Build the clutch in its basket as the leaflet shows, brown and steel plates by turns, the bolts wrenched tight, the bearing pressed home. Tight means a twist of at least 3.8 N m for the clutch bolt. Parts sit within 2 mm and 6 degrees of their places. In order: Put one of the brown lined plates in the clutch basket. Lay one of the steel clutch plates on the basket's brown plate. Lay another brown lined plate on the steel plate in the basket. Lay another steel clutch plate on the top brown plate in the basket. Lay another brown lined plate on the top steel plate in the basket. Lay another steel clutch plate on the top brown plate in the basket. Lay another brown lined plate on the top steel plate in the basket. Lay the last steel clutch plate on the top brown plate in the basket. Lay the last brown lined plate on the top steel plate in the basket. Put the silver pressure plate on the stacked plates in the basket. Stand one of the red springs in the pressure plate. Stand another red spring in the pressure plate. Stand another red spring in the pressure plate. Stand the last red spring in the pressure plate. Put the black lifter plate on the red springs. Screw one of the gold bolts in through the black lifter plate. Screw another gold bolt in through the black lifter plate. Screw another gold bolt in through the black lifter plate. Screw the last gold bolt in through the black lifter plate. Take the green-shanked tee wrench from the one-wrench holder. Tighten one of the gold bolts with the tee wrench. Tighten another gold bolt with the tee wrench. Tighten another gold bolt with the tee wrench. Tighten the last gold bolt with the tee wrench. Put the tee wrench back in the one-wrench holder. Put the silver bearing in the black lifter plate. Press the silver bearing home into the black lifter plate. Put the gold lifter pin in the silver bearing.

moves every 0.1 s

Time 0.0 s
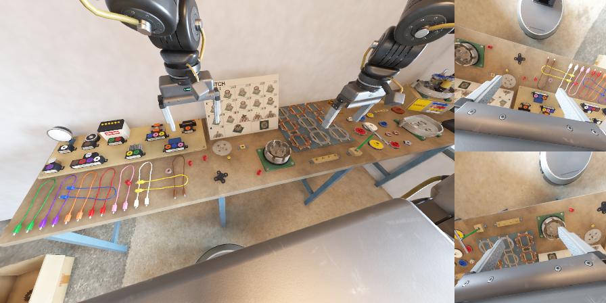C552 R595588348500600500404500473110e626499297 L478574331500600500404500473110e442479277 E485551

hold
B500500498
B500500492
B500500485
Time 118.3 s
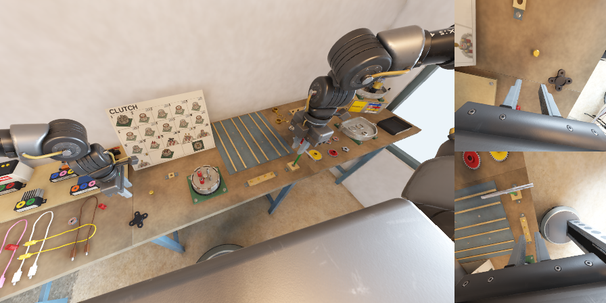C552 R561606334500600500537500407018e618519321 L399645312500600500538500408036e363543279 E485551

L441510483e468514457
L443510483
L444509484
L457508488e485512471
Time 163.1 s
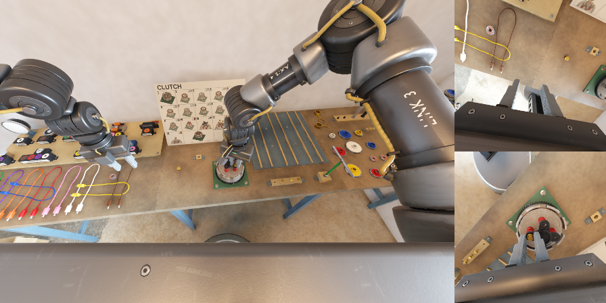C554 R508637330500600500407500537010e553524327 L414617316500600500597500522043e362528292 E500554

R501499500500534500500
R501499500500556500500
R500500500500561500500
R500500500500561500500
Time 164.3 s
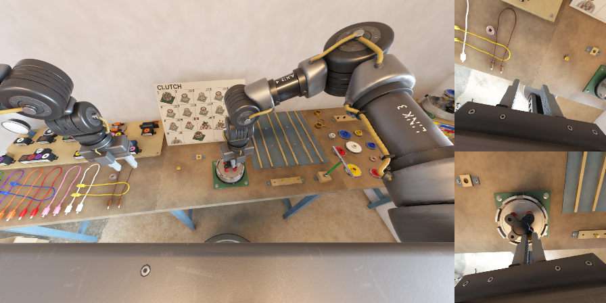C554 R508638330500600500598500518009e562538331 L414617316500600500597500522043e362528292 E500554

R501500501500561500500
R501500501500560500500e503509501
R501500501500560500500
R501500501500561499500e498500500
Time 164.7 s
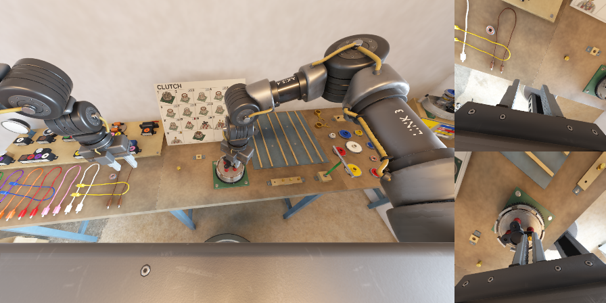C554 R508637330500600500575500434009e564543332 L414617316500600500597500522043e362528292 E500554

R501500501500561499500e498497500
R501500500500560500500
R501500500500561500500e501498500
R501500500500561500500e499496500
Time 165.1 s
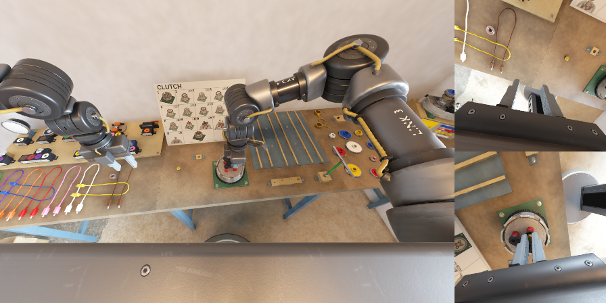C554 R508638330500600500495500400009e563543331 L414617316500600500597500522043e362528292 E500554

R501500500500560499500
R501500500500560500500e500499500
R501500500500552500510e501495500
R501500500500510500500
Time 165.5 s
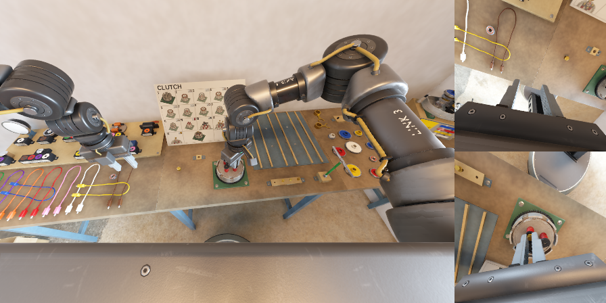C554 R508638330500600500428500431010e563543331 L414617316500600500597500522043e362528292 E500554

R501500500500466500500e498492499
R501500499500444500500
R500499499500439500500e495487498
R499499499500439500500
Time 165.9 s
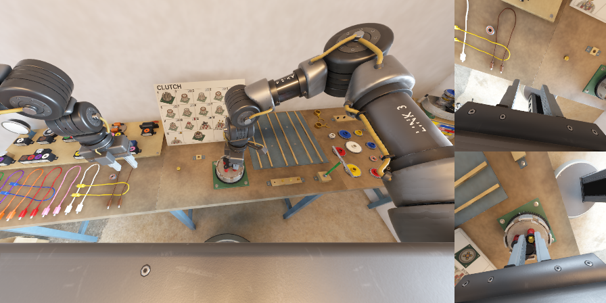C554 R509638330501600500499500400019e562539331 L413617316500600500597500522043e361528292 E500554

R497499500500440500500
R495499499500439500500e491487497
R492500497499439501500e491487497
R489500494498438502500e491489497 L497500498
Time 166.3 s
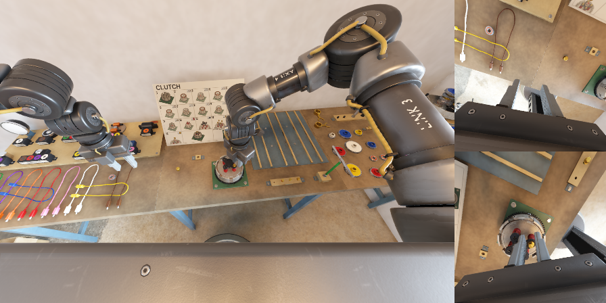C555 R508637330501600500577500436019e559533329 L413617316500600500597500522043e361528291 E500554

R487500490498436502500
R497500497500439500500 L498500498
R501500500500439500500
R503501502499440501500e494488496 L503500502
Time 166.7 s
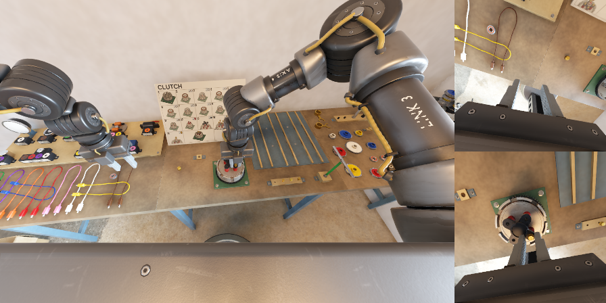C554 R508638330500600501598500521019e556529329 L413617316500600500597500522043e362528292 E500554

R502500501499440501500
R500500499500440500500
R499500498500440500500e495495498
R500500500500439500500e499499500
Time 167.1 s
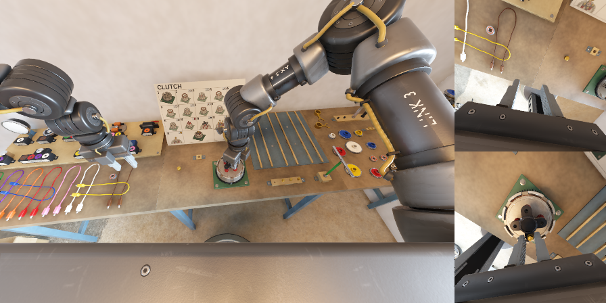C554 R508638330500600500545500589019e554525327 L414617316500600500597500522043e362528292 E500554

R501500500500440500500
R501500500500439500500e500501500
R500500500500440500500
R499500500500441500500e502503501
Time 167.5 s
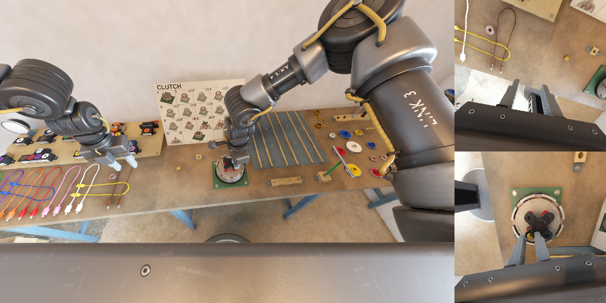C554 R508637330500600500458500591019e553524327 L414617316500600500597500522043e362528292 E500554

R499500499500440500500
R500500500500440500500
R501500500500443500500
R500500500500464500500
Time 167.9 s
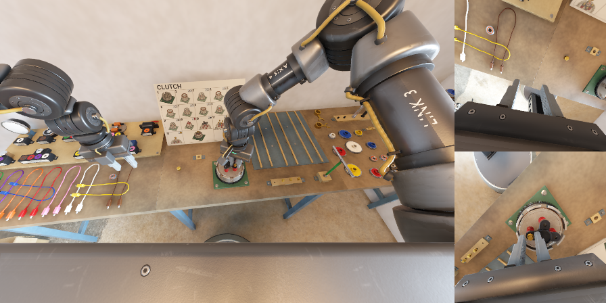C554 R508637330500600500405500530019e552523326 L414617316500600500597500522043e362528292 E500554

hold
R500500500500498500500
hold
hold
R501500500500525500481
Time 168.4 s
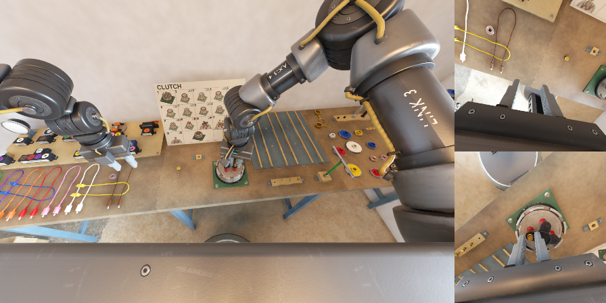C554 R508637330500600500403500525019e551522326 L414617316500600500597500522043e362528292 E500554

R501500500500550500500
R500500500500560500500
R501500500500561500500e508509504
R500500500500561500500
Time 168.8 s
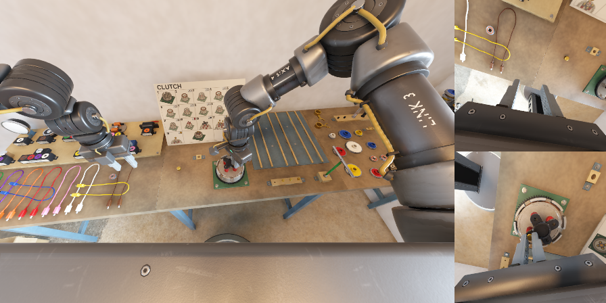C554 R508638330500600500452500588009e555527328 L414617316500600500597500522043e362528292 E500554

R500500500500560500500
R500500500500560500500
R500500500500560500500e507510503
R500500500500561500500
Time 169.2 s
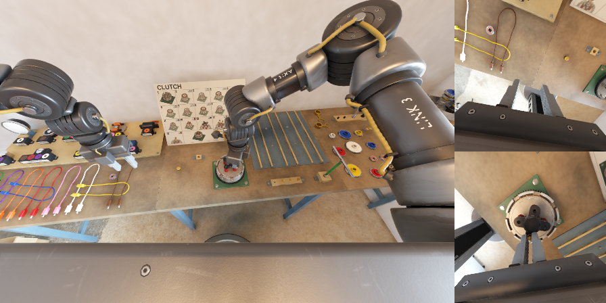C554 R508638330500600500538500593009e558532329 L414617316500600500597500522043e362528292 E500554

R500500500500560500500
R500500501499561500500e504509502
R500500501500560500500
R501500501500561500500
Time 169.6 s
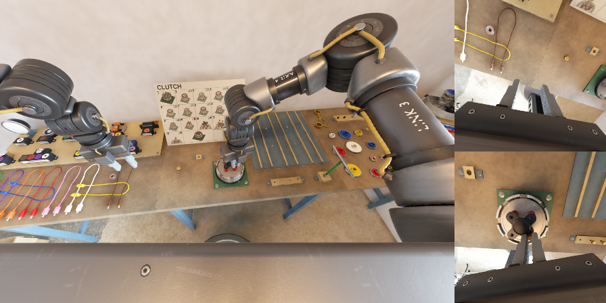C554 R508638330500600500596500529009e561536331 L414617316500600500597500522043e362528292 E500554

R501500501500561500500
R501500501500561499500
R501500501500560499500e500508501
R501500501500561500500
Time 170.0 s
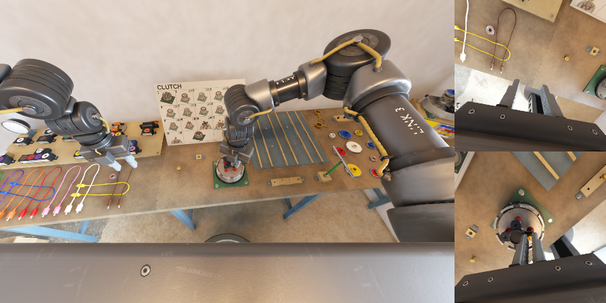C554 R508637330500600500582500443009e563541331 L414617316500600500597500522043e362528292 E500554

R501500501500561500500e503506501
R502500501499560499500e499498500
R502500501499560499500
R502500500500560499500e499500500
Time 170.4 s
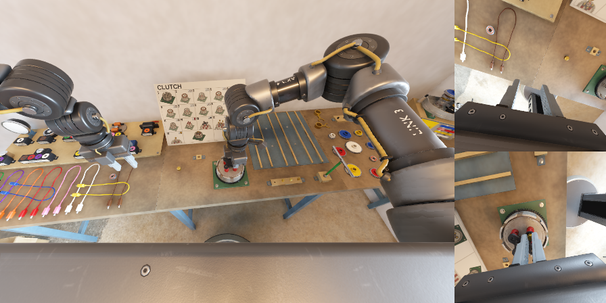C554 R508638330499600500507500400009e564543332 L414617316500600500597500522043e362528292 E500554

R502500500500561499500e496494499
R502500500499561499500
R502500500499553499510
R502500500499511499500
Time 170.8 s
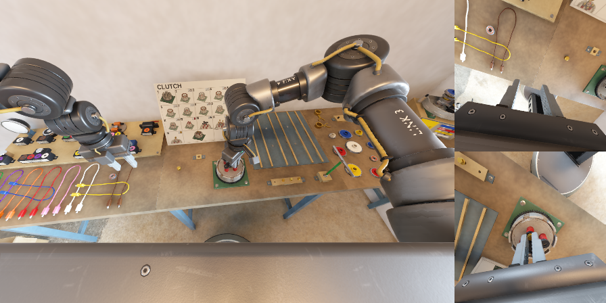C554 R508637330500600500429500429009e564543332 L414617316500600500597500522043e362528292 E500554

R501500499500468499500e495490499
R500500499500446500500
R499499499500441500500
R500499500500441500500
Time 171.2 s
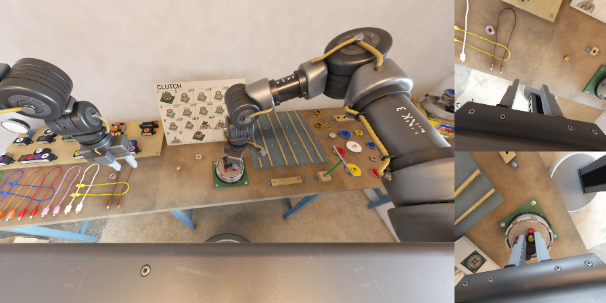C554 R509637330500600500485500401019e563540331 L414617316500600500597500522043e362528292 E500554

R499500500500442500500e494488498
R500500500500441500500
R500500499500441500500
R500500499500441500500e495489498
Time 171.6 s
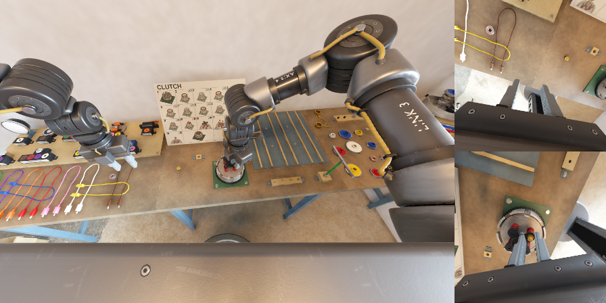C554 R508637330500600500566500424019e561536330 L414617316500600500597500522043e362528292 E500554

R500499500500442500500
R500499500500442500500
R501500500500441500500e494489497
R500500500500442500500
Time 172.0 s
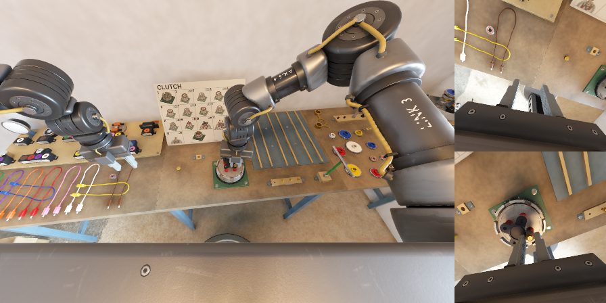C554 R508637330500600500600500501019e558531329 L414617316500600500597500522043e362528292 E500554

R500499500501442500500
R500500500500441500500e492488496
R500500500500441500500
R500499500500442500500
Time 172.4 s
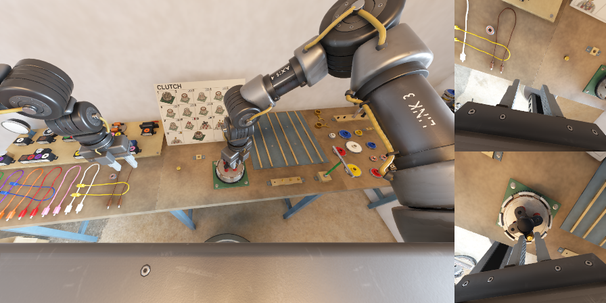C554 R508637330500600500564500577019e554526328 L414617316500600500597500522043e362528292 E500554

R500499500500442500500
R501500500500442500500e499497499
R500500499500449500481
R500500500500490500500
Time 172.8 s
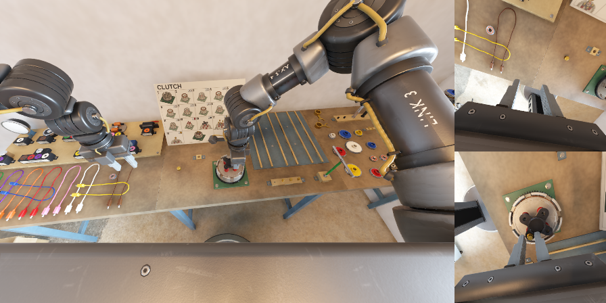C554 R508637330500600500487500599019e553524327 L414617316500600500597500522043e362528292 E500554

R500500500500533500500
R500500500500554501500
R500500500500557501500
R500500500500558500500e506508503
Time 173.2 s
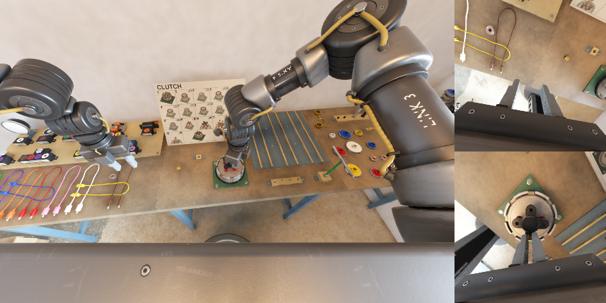C554 R508637330500600500549500587009e556528328 L414617316500600500597500522043e362528292 E500554

R500500500500558500500
R500500500500558500500
R501500500500559500500
R501500500500559500500e507510503
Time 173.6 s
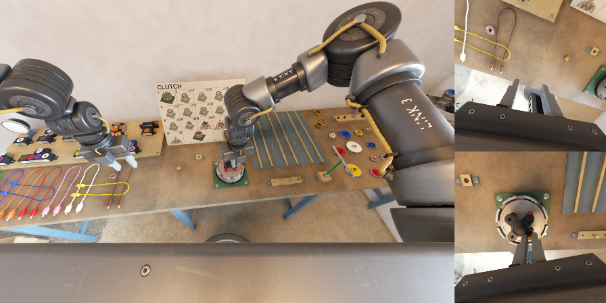C554 R508637330500600500598500519009e559533330 L414617316500600500597500522043e362528292 E500554

R501500500500558500500
R501500500500558500500
R501500500500559500500e505510502
R501500500500559500500
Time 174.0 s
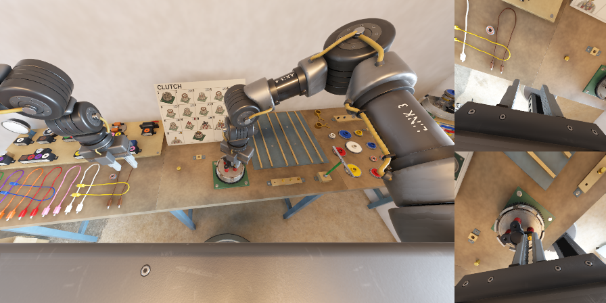C554 R508637330500600500578500437009e561538331 L414617316500600500597500522043e362528292 E500554

R501500500500558500500
R501500500500557500500e503508501
R501500500500557500500
R501500500500559500500
